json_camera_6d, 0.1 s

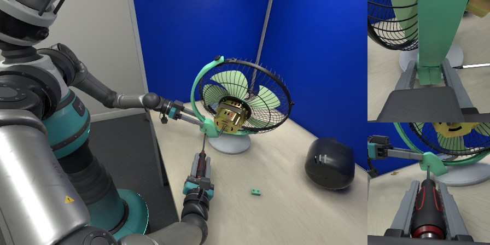R 64 125 584, 19 -57 80, 94 34 2, 30. L 76 -9 726, 93 36 5, -18 58 -80, 38. Camera 507, -3 -81 -58
{"right": {"position": [0.064, 0.125, 0.584], "rotation": [0.280, -0.750, -0.599, 0.942, 0.336, 0.020], "gripper": 0.030}, "left": {"position": [0.076, -0.009, 0.726], "rotation": [0.315, -0.733, -0.602, -0.182, 0.576, -0.797], "gripper": 0.038}}

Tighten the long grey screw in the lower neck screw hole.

{"right": {"position": [0.065, 0.123, 0.586], "rotation": [0.280, -0.748, -0.601, 0.941, 0.338, 0.018], "gripper": 0.000}, "left": {"position": [0.076, -0.009, 0.725], "rotation": [0.313, -0.735, -0.601, -0.179, 0.576, -0.797], "gripper": 0.026}}
